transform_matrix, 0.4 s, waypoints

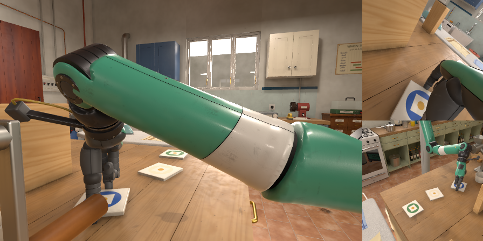R 560 359 19, 2 0 -100, 95 -32 2, 67, tips 23 -5 154, 21 110 155, 9 54 83. Camera 146 391 216, 88 -46 -10, -47 -88 1
matrix: 0.319 0.947 0.022 0.560 0.948 -0.319 0.004 0.359 0.011 0.019 -1.000 0.019; gripper: 0.067; thumb: 0.023 -0.005 0.154; index: 0.021 0.110 0.155; middle: 0.009 0.054 0.083

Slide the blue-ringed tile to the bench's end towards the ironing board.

matrix: 0.155 0.988 0.019 0.521 0.988 -0.155 -0.001 0.272 0.002 0.019 -1.000 0.015; gripper: 0.053; thumb: 0.020 0.003 0.155; index: 0.022 0.102 0.155; middle: 0.009 0.055 0.079
